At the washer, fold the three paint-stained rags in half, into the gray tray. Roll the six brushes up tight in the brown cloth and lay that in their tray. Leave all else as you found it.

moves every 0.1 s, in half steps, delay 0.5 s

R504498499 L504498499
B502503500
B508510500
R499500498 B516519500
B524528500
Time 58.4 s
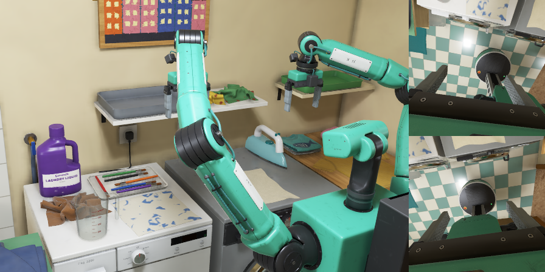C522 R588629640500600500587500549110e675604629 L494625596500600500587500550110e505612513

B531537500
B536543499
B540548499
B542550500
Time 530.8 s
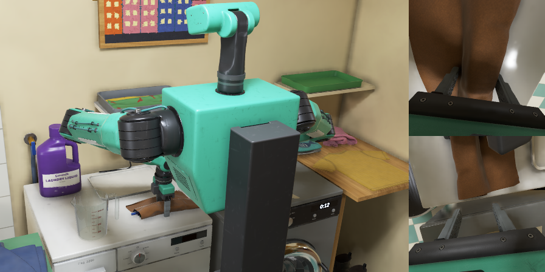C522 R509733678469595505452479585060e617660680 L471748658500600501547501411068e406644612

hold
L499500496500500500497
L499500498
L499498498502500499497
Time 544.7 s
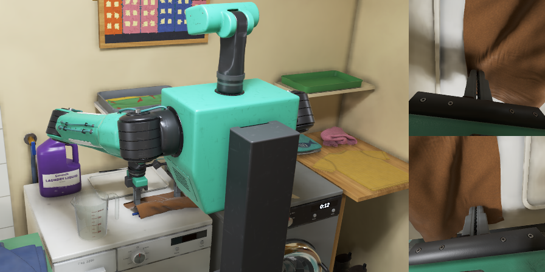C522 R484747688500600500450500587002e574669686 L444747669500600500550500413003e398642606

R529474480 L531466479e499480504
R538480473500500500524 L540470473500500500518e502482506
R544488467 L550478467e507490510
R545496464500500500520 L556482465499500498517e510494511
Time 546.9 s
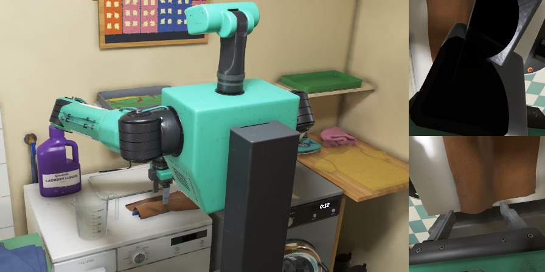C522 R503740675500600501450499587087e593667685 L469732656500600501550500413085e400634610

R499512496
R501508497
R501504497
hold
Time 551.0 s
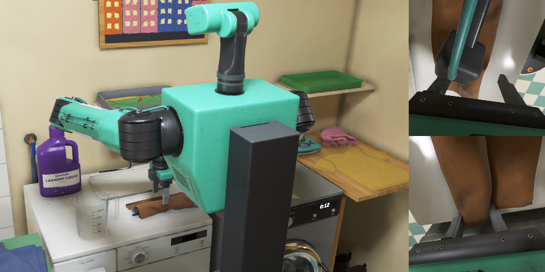C522 R501747676500600501451499587042e591670684 L469732656500600501550500413085e400634610

R499498498500500500497
R499498498500500500497
R499498498500500500497
R501498497500500500497
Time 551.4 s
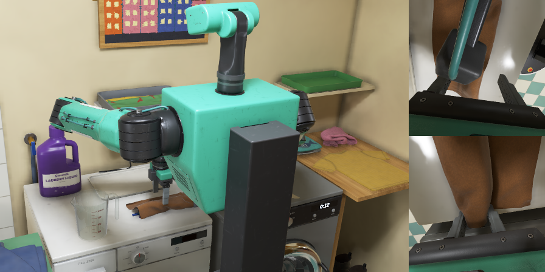C522 R501747676500600501451499587036e591670684 L469732656500600501550500413085e400634610

R501498497500500500497
R501498497500500500497
R499498498502500499497
R499498498502500499497
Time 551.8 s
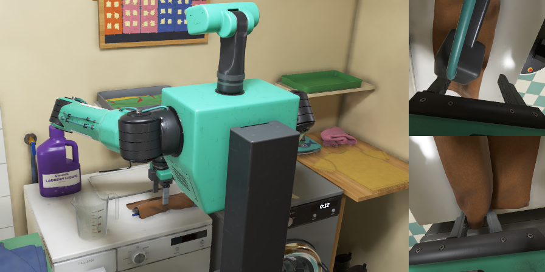C522 R501747676500600501451499587030e591670684 L469732656500600501550500413085e400634610

R499498498500500500497
R499498498500500500497
R499498498500500500497
R501498497500500500497
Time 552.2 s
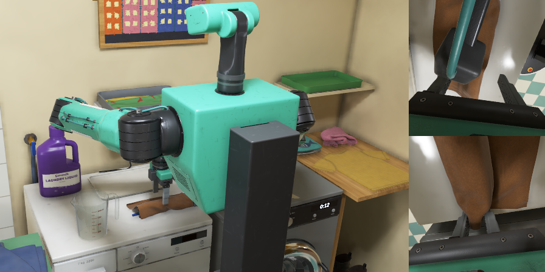C522 R501747676500600501451499587024e591670684 L469732656500600501550500413085e400634610

R501498497500500500497
R499500498500500500497
R499500498500500500497
R501498497500500500497
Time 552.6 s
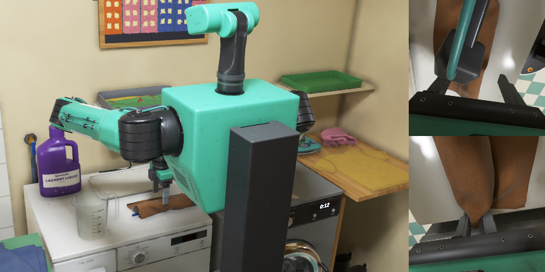C522 R501747676500600501451499587018e591670684 L469732656500600501550500413085e400634610

R501498497500500500497
hold
R499498498500500500497
hold
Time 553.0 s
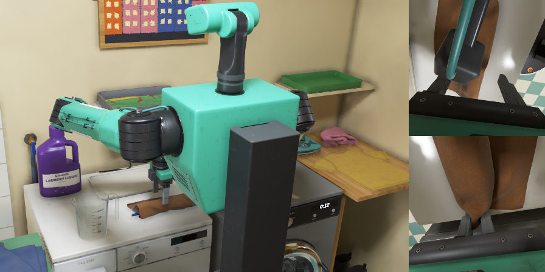C522 R501747676500600501451499587013e591670684 L469732656500600501550500413085e400634610

R499498498501500502503
R499498498503500501497
R501498497502500499497
hold
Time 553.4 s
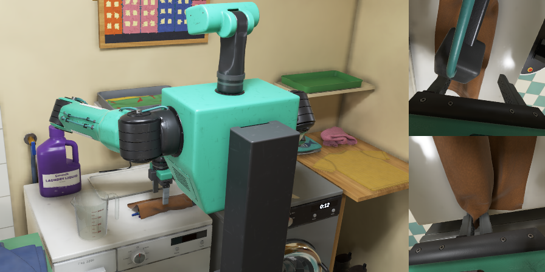C522 R501747676500600501451499587006e591670684 L469732656500600501550500413085e400634610

R499500498
hold
R499498498500500500507
hold
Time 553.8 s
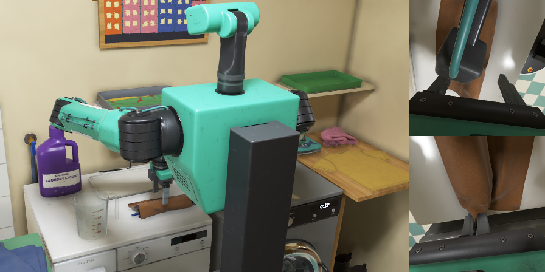C522 R501747676500600502451498587004e591670684 L469732656500600501550500413085e400634610

hold
hold
hold
hold
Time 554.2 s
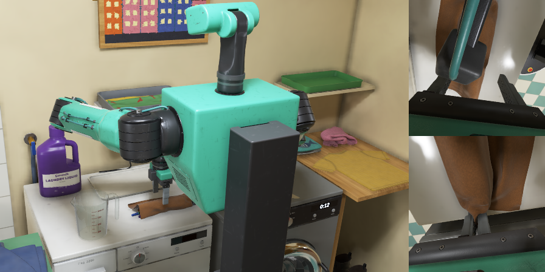C522 R501747676500600502451499587005e591670684 L469732656500600501550500413085e400634610

hold
hold
hold
hold
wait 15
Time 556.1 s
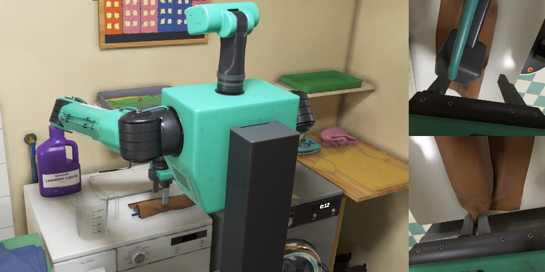C522 R501747676500600501451499587005e591670684 L469732656500600501550500413085e400634610

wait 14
R501498497500500500505
R501496497
R499492496e496492506
R499488496
R499486496
R499486498
R499484498
R501484496
R499484496
R499484496
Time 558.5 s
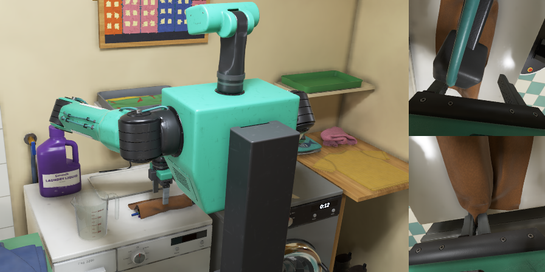C522 R501746676500600501451499587005e591669685 L469732656500600500550500413085e400634610

R498482494499500503500
R498480494497500505500
R498476494497500505500
R496474495496500506500
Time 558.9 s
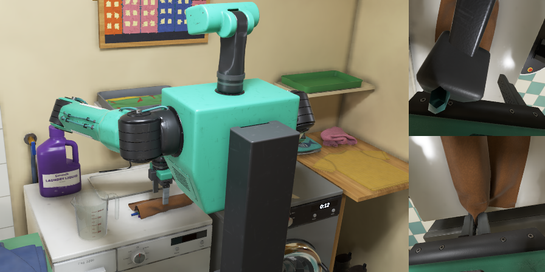C522 R501743676500600501451499587005e591668685 L469732656500600501550500413085e400634610

R496476495496500508500
R496476495496500508500
R498478494497500505500
R499480496497500505500
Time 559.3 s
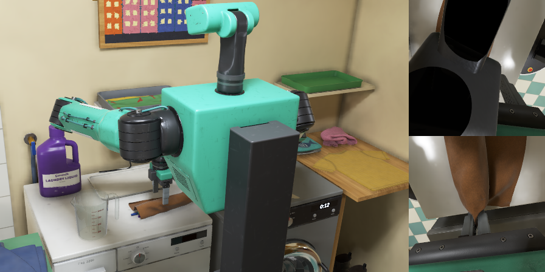C522 R501740675498600500451499587005e592667686 L469732656500600501550500413085e400634610

R499486496
R499490496
hold
hold
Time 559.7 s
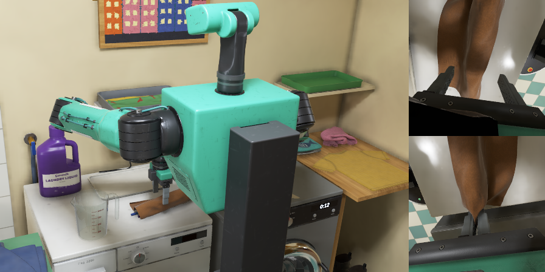C522 R500735675493600498451499587005e595665686 L469732656500600500550500413085e400634610

hold
L500502500
L501504502500500500494
L501510504
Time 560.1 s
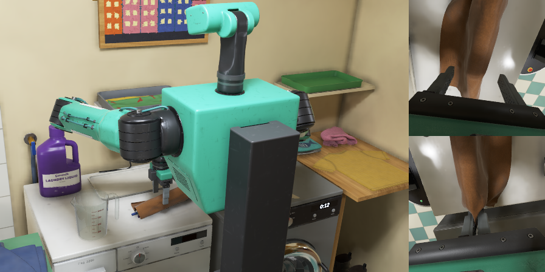C522 R500732674491600496451499587005e596664686 L469732656500600500550500413085e400634610

L502514506500500500496
L500520506
L500524506
L501526504
L501526502500500500497
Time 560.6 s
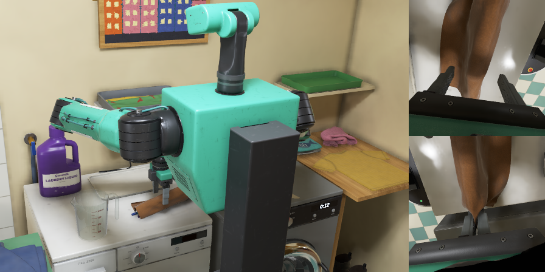C522 R500732674491600496451499587005e596664686 L469732656500600500550500413078e400635610

L500526500e510512505
L501526497
L501524497
L499520498
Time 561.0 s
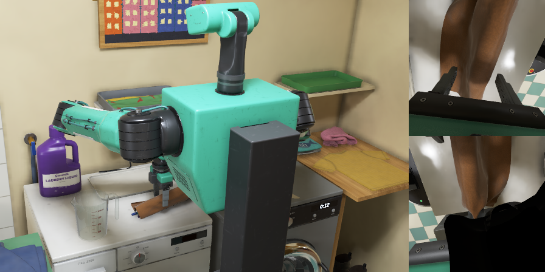C522 R500732674491600496451499587005e596664686 L469737658500600500550500413074e402638611

L499514498
L499508498
hold
hold
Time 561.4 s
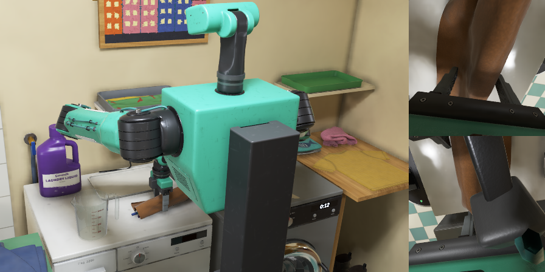C522 R500732674491600496451499587005e596664686 L469743659500600500550500413071e404641612

hold
hold
L499498496500500500497
hold
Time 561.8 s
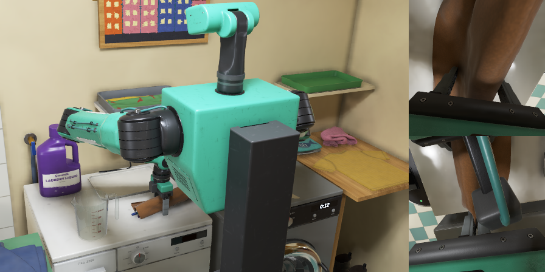C522 R500732674491600496451499587005e596664686 L469746659500600500550500413071e405643612

hold
L501498497502500499497
hold
L499500498500500500497
hold
L499498498500500500497
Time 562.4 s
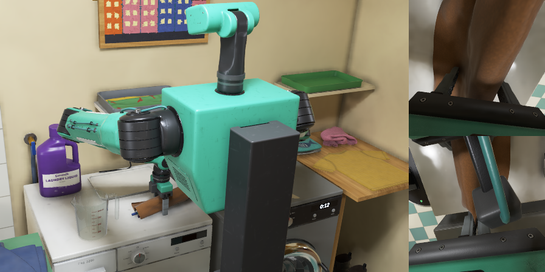C522 R500732674491600496451499587005e596664686 L469746659500600500550500413068e405643612

hold
L501498497500500500497
hold
L499498498500500500497
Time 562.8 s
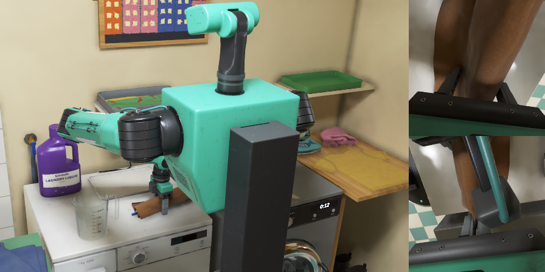C522 R500732674491600496451499587005e596664686 L469747659500600500550500413062e405643612

hold
L499498498500500500497
hold
L501498496502500499497
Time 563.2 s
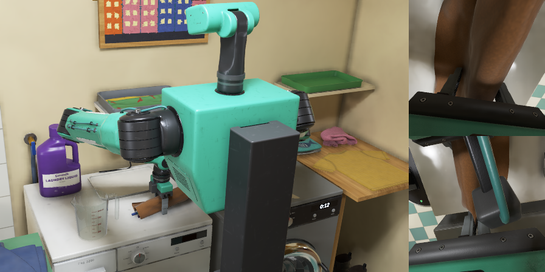C522 R500732674491600496451499587005e596664686 L469747659500600500550500413056e405643612

hold
L499498498500500500497
hold
L499498498500500500497
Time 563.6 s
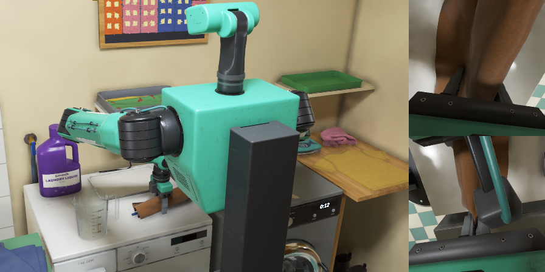C522 R500732674491600496451499587005e596664686 L469747659500600500550500413050e405643612

hold
L499498498500500500497
hold
L501498497500500500497
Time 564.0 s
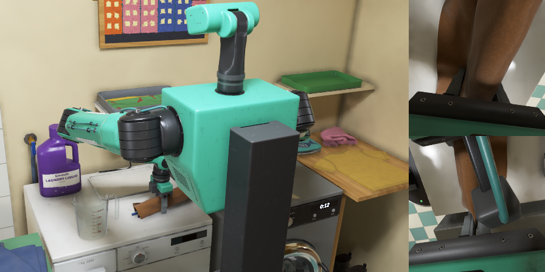C522 R500732674491600496451499587005e596664686 L469746659500600500550500413044e405643612

hold
L499500496500500500497
hold
L499498498500500500497
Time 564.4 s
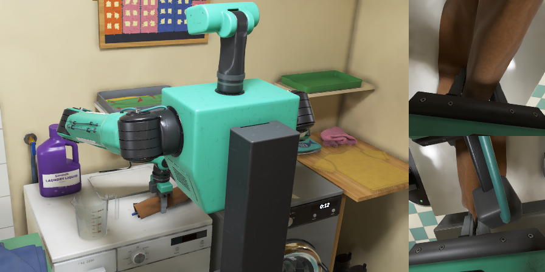C522 R500732674491600496451499587005e596664686 L469746659500600500550500413039e405643612

hold
L501498497502500499497
hold
L499498496500500500497
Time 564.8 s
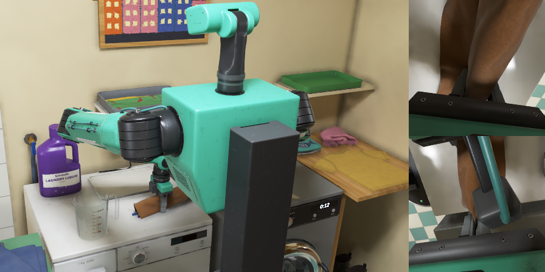C522 R500732674491600496451499587005e596664686 L469747659500600500550500413033e405644612

hold
hold
hold
hold
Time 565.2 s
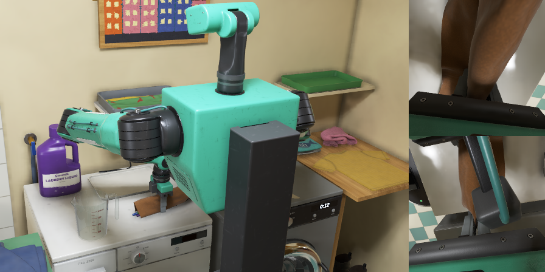C522 R500732674491600496451499587005e596664686 L469747659501600500550500413027e405644612

hold
R499498498499500503500 L499498498501500502500
L499496498
R501496497499500504500 L499494496499498504500
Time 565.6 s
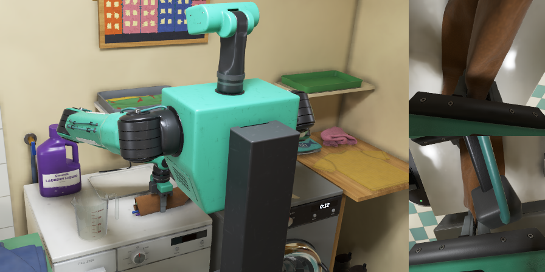C522 R500732674491600496451499587005e596664686 L469746659500600500550500413027e405643611

R499496496500500506500 L497490497499498509500
R499496496499500509500 L497488497499500511500
R501496496499500511500 L497486497499500509500
R501496497499500511500 L494486496499500509500
R501496496499500511500 L494484496499500511500
